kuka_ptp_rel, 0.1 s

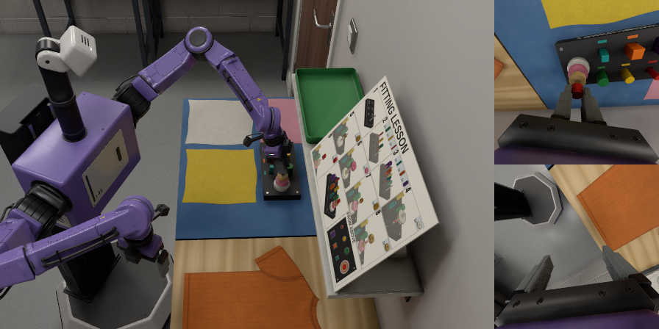R joints 152 58 52 121 88 111 -74, 390 -230 251, -1 0 -100, 100 0 -1, 94. L joints 137 51 35 101 -59 -67 61, 573 320 124, 31 3 -95, -9 100 0, 21. Torso joints 656. Base. Camera 851 -734 1367, -24 61 -75, 93 38 2

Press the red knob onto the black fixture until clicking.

L: PTP_REL {A1 -0.13, A2 -0.04, A3 -0.06, A4 0.01, A5 -0.16, A6 0.21, A7 0.01}
L: GRIP(11.3)
